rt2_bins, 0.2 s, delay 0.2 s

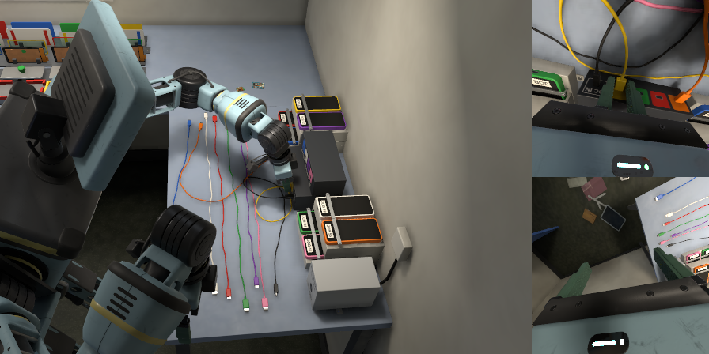R 420 -249 382, 0 0 -100, 0 100 0, 110. L 596 342 50, 25 5 -97, -19 98 0, 22. Base. Camera 523 -656 1184, 0 67 -74, 100 7 7

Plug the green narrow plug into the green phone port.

0 128 128 128 128 128 128 0 124 128 142 128 128 131 205 128 128 128
